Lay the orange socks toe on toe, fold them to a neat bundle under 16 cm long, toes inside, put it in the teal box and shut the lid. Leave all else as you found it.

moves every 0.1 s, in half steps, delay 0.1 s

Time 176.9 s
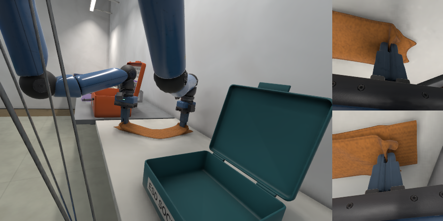C513 R532568447500600499576500565004e506505371 L460567433500600500404500527003e403523379

R495524516500498500523 L496524515502500501523
R498514509 L496514509
R502504504502500501540 L495504504500500500540
R503500502 L494500501
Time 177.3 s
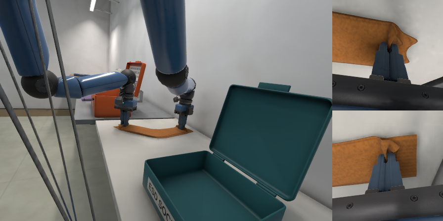C513 R532572451500600499575501566004e506501376 L459572436500600500404500528012e403523380

R503498502 L494500501
R503498502 L493500502
R505500504 L493498502
L494498501
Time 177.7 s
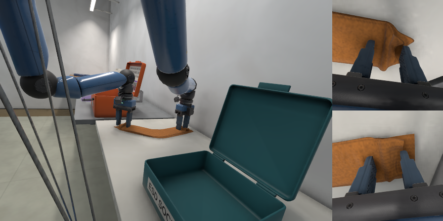C513 R532572451499600500576501565044e507500377 L458572436500600500404500528043e403523380

hold
hold
hold
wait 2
R500480500 L500480500
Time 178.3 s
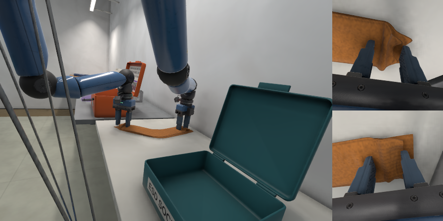C513 R533572452499600500576501565044e507500377 L457572436500600500404500528043e402523379

R498458499500498500500 L499458502501500498505
R488448493500486500500 L490436510506500499500
R472448487498472499503 L479420522511500498518
R456462479498452499500 L464412538519500494500
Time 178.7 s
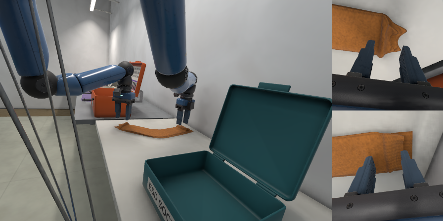C513 R531563451499600500570500571044e506502375 L456561438500600503404500528044e403523380

R442480471500434500500 L451414551526500492522
R434490468500428500500 L445418556528500493500
R431492468498426499500 L447418557528500493514
R426492469497422500500 L448416559530498493500
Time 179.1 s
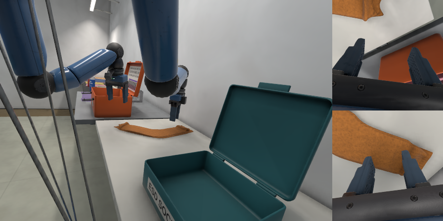C513 R520559445500600500535500594047e500509368 L446544448505598520404500528073e400524380

R420492470499416502503 L449418557529498492507
R408496473499412502500 L455432546524500495500
R394498478497412500500 L466448535518500496500
R391500485498416499500 L479466522512500497500
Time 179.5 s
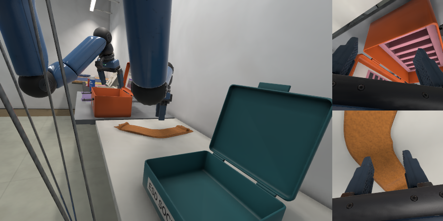C513 R501557438501600500471501596050e492514361 L435527459511591539404499527094e399523382

R390504490500420500500 L489482512
R390506492499424502500 L496494505503500500500
R394508495499428502500
R408516496499438502500
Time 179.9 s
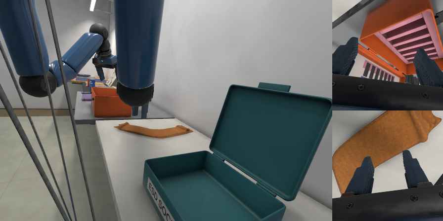C513 R474558435502600499416502555050e483515358 L432522463512589545404499527094e399523383

R428524496499452502500
R460532497500474500500
R487536500500492500500
R500524500
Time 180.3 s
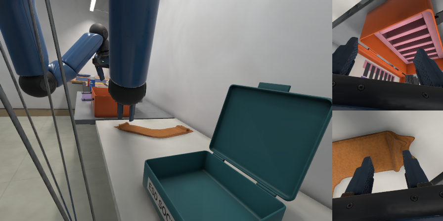C513 R461564434502600499404502527050e478515357 L432522463512589545404499527094e399523383

hold
L500498500
hold
hold
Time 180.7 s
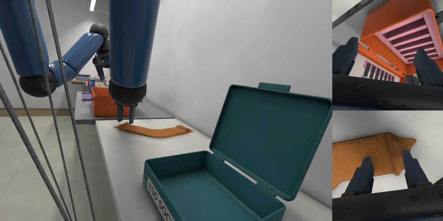C513 R461566434502600499404502527050e478515357 L432522463512589545404499527094e399523383

hold
R499512502
R498532506500498500500
R500542507
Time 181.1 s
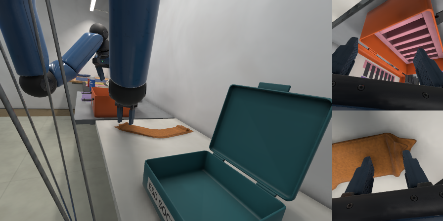C513 R461568434502600499404502527050e478515357 L432522463512589545404499527094e399523383

R499538504
R500520500 L500500500
R501510496500498500500
R500506497
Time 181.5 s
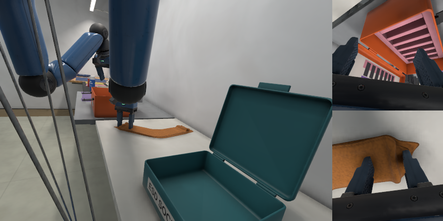C513 R460573436502600500404502526050e477514358 L432521462512588545404499527094e399523383

R501506498
R502506497500500500490
hold
R505506496500500500490
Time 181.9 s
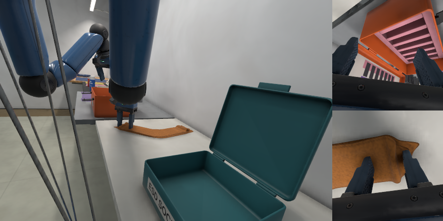C513 R460573436502600500403502526050e478515358 L432522463512589545404499527094e399523383

R508506496
R509506494499500502490
R511506496499500502490
R512506494498500499490
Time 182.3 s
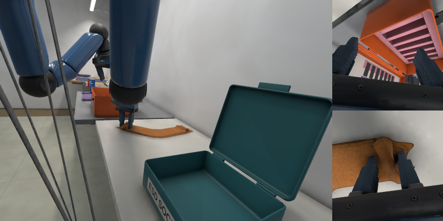C513 R462573435501600500403501526030e478515357 L432522463512589545404499527094e399523383

R512508494498500499490
R514508495500502500490
R515508494500502500490
R513508492500500500492
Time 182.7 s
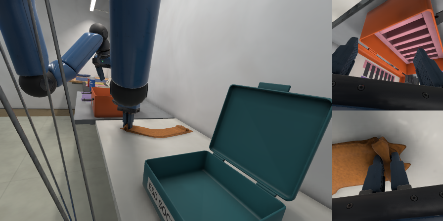C513 R464573435502600500404502526011e479516357 L432522463512588545404499527094e399523383

R513508492499500502495
R512508494497500500500
hold
hold
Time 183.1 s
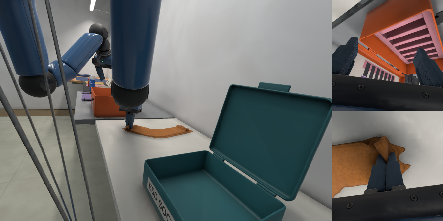C513 R466573434501600500403501526006e480516356 L432522463512589545404499527094e399523383

hold
R502508497500500500490
hold
R503494500
R510482497498498499500
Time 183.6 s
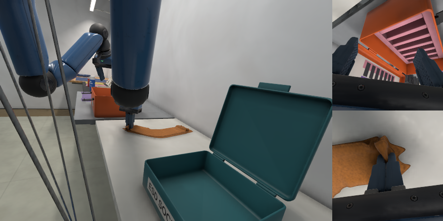C513 R466573434501600500403501526005e480516356 L432522463512589545404499527094e399523383

R520466497500494500500
R532442501502490504500
R546430502502484504500
R562432501502478504500
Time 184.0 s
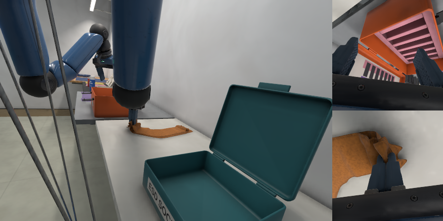C513 R469567434501600500403501523005e482517355 L432522463512589545404499527094e399523383

R575444504505474504500
R586460505508472503500
R592476504508470503500
R592492504504468508500
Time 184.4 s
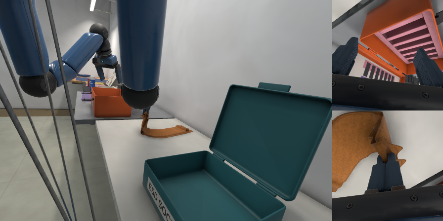C513 R487553435497600504400496503005e487516356 L432522463512589545404499527094e399523383

R592508504502468511500
R589528505503470510500
R579544505502472507500
R560558503502478507500
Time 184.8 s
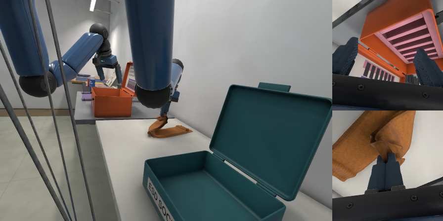C513 R507555436488599505403489479005e496515358 L432522463512589545404499527094e399523383

R544564501502484504500
R527554500502490501500
R514534501503496500517
hold
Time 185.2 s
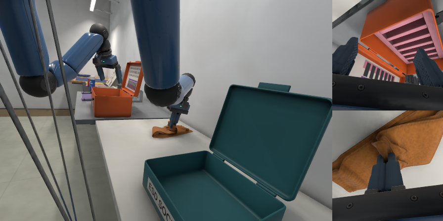C513 R518567437483599504407486466005e501513359 L432522463512589545404499527094e399523383

R501500498500500500531
R500496500
R500494500
R498492499
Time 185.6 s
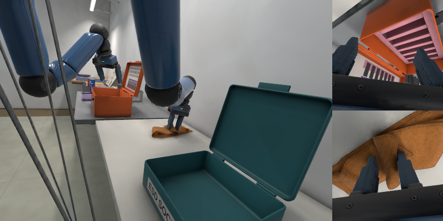C513 R519569437483599504407486466034e502513359 L432522463512589545404499527094e399523383

R498494499
hold
hold
R500482500
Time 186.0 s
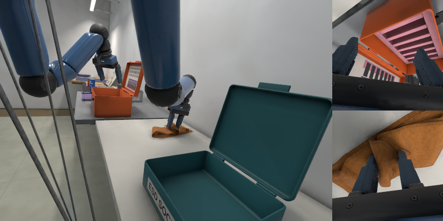C513 R518568437483599504407486466036e501513359 L432522463512589545404499527094e399523383

R498464499
R494450495500502497500
R482444487498508496509
R462458471496516492500
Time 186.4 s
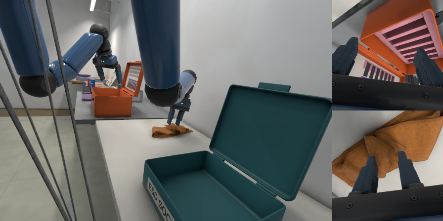C513 R518561437484599504407487466036e501514359 L432522463512589545404499527094e399523383

R444482458494524488516
R435496453492528487500
R438500456492528487519
R451500463494524488500
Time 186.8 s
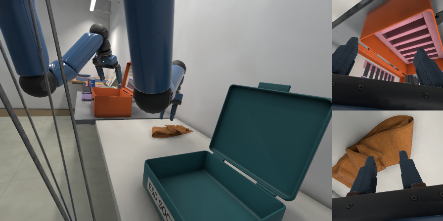C513 R509555430492600503402493480039e494518351 L432522463512589545404499527094e399523383

R463500472496516492500
R481500486498508496500
R495500496498502499500
hold
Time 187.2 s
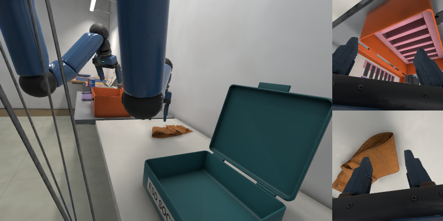C513 R499555422501600500400501496055e490520346 L432522463512589545404499527094e399523383

R500500500
R500502500
R500510507500496500500
R501520516500494500500
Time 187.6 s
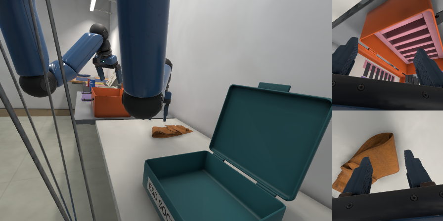C513 R499555422501600500400501496055e490520346 L432522463512589545404499527094e399523383

R503534520500496500500
R501546518
R500552513
R501550506
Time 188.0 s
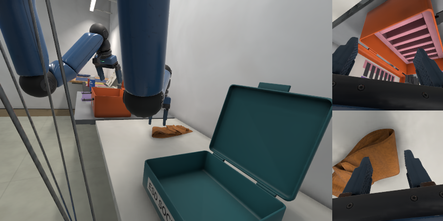C513 R499563426501600499400500493055e490519348 L432522463512589545404499527094e399523383

R500538500
R500524500
R500510500
R500502500500500500491
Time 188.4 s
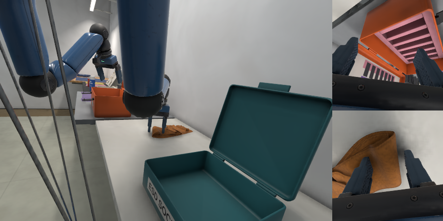C513 R499572427501600500400501493055e490520348 L432522463512589545404499527094e399523383

R501502498
R503502500500500500482
R506500499
R507500500500500500475
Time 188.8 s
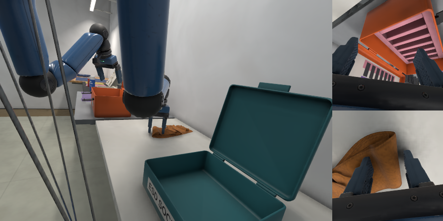C513 R499572427501600500400501493045e490520348 L432522463512589545404499527094e399523383

R507502500
R510500500500500500490
R512500501
R510502500499500502491
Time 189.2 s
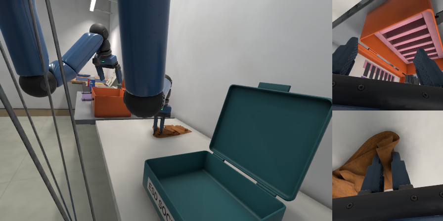C513 R501572427501600500400501493018e491520348 L432522463512589545404499527094e399523383

R510502500
R512500501500500500495
R512500501500500500495
R510502500
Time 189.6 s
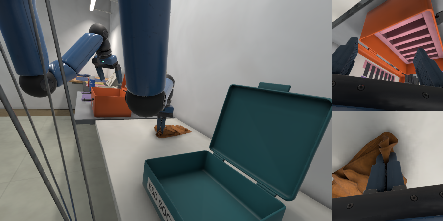C513 R503572427500600499400500493007e491519348 L432522463512589545404499527094e399523383

R507502500
R507500500
hold
hold
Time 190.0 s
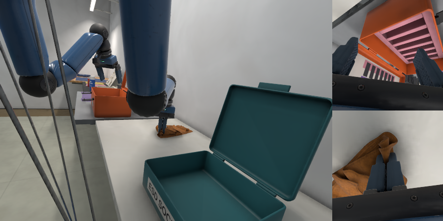C513 R505572427500600499400500493007e492519349 L432522463512589545404499527094e399523383

hold
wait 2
R503484502500496500500
R508462506500492500500
R519440514500484500500
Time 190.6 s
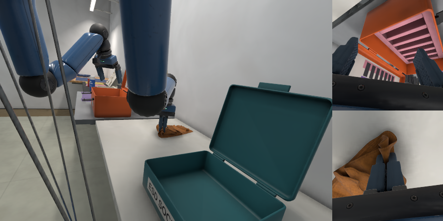C513 R506570427500600499400500492007e492519349 L432522463512589545404499527094e399523383

R529426525500474500500
R543426535500462500500
R556436545500452500500
R566454552500444500500
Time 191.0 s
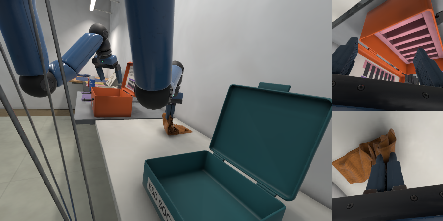C513 R514554434501600500405500468007e495515357 L432522463512589545404499527094e399523383

R572476557498438499500
R575504559496436492500
R572528557495438484500
R558554546494448475500
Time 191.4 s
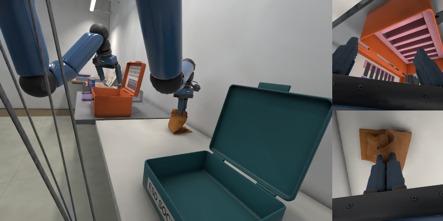C513 R528550445503600498426501433007e503506371 L432522463512589545404499527094e399523383

R540568533496462469500
R524562518498476473500
R513546510500488483520
R505524506502494491500
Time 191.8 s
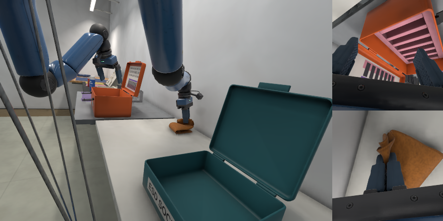C513 R538564453523597497451509413007e503500378 L432522463512589545404499527094e399523383

R502506504501498496537
R500498503
R503498502
R503498502
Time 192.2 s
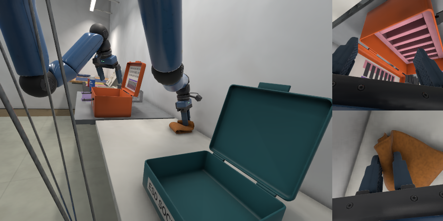C513 R539566454526596498453511413029e503500379 L432522463512589545404499527094e399523383

R503498502
R502498501
hold
hold
R500482500
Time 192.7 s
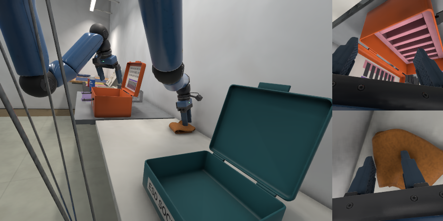C513 R539566455526596498453511413044e503499379 L432522463512589545404499527094e399523383

R500462500
R497444498502504501500
R493436490503510502511
R481450466507532508500
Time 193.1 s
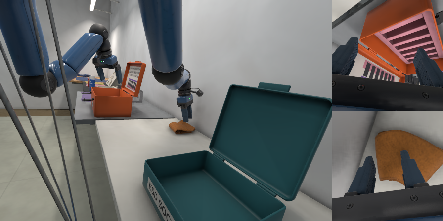C513 R539558455526597499452512413044e503500378 L432522463512589545404499527094e399523383

R468472443513554512521
R462488434516564515500
R462496434517564518511
R469500444514552515500
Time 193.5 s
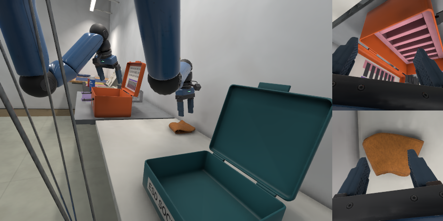C513 R533550444518598500424514436065e501508369 L432522463512589545404499527094e399523383

R477502460508538509500
R487502480504522505500
hold
hold
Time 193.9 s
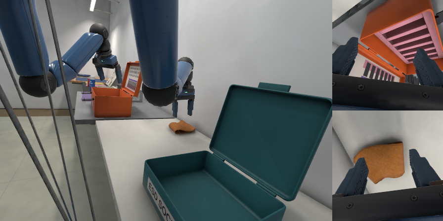C513 R528550435511599504408511462070e500514359 L432522463512589545404499527094e399523383

R500500500
R499502502
R494512515
R489526532
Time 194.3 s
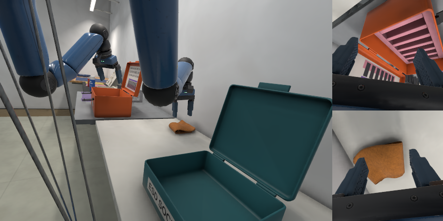C513 R528551435510599504408511463070e500513360 L432522463512589545404499527094e399523383

R487544538
R488560536
R492566521
R497564508
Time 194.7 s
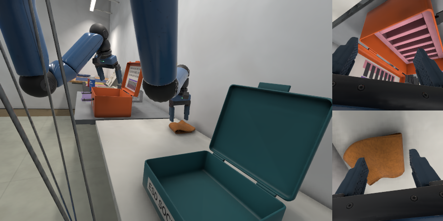C513 R525560443510599503408511463070e499511364 L432522463512589545404499527094e399523383

R499548502
R500530500
R500516500
R500506500500500500488
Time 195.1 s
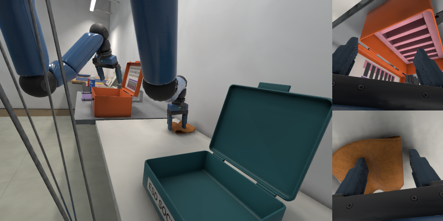C513 R525571444510599503408511463070e499511365 L432522463512589545404499527094e399523383

R502502501
R504502501500500500477
R507502500
R507502500499500502473
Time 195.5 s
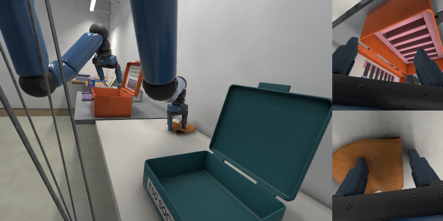C513 R525572444511599504408511463069e499511365 L432522463512589545404499527094e399523383

R509502502
R510502503499500502490
R512502504499500502490
R513504502499500502490
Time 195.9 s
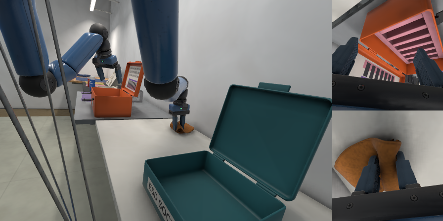C513 R527571445511599504408511463030e500510366 L432522463512589545404499527094e399523383

R513502502500500500490
R513504502500500500490
R515504504500500500490
R513504502498500499492
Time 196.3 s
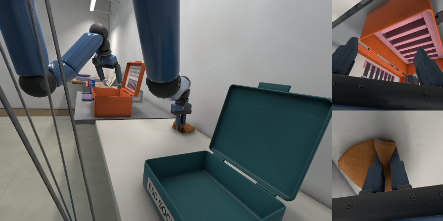C513 R529571446510599504408511463016e501509367 L432522463512589545404499527094e399523383

R509506502498500499493
R503506500499500502493
R501506498499500502493
R501506498500500500493
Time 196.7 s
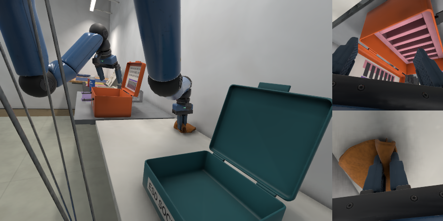C513 R531570447510599504408511463014e502508368 L432522463512589545404499527094e399523383

hold
hold
hold
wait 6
R498484496
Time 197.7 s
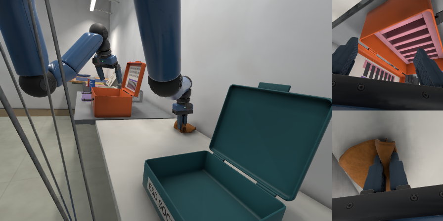C513 R531570447510599504408511463013e502508368 L432522463512588545404499527094e399523383

R495460494
R490438493
R487418490500496500500
R483408482504484495500
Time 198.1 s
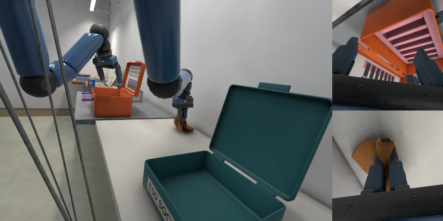C513 R530560446510599504408511463012e502509367 L432522463512589545404499527094e399523383

R480410473509470492500
R478420463514456488500
R473430452516442485500
R465438441516436485500
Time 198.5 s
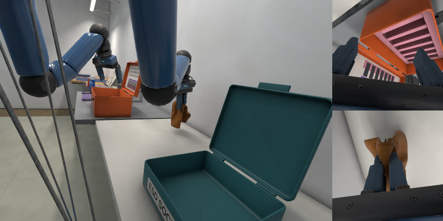C513 R525541439514598516422521441012e498513360 L432522463512589545404499527094e399523383

R456448432516438485500
R451460425515446486500
R449468424514454488500
R457478437510464490500
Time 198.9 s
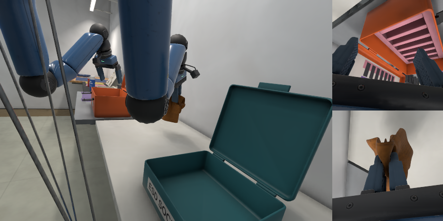C513 R517531426514594533453535419012e493521342 L432522463512589545404499527094e399523383

R468486456508474493500
R484492478502486497500
R495498494500494500500
R500500500500498500500
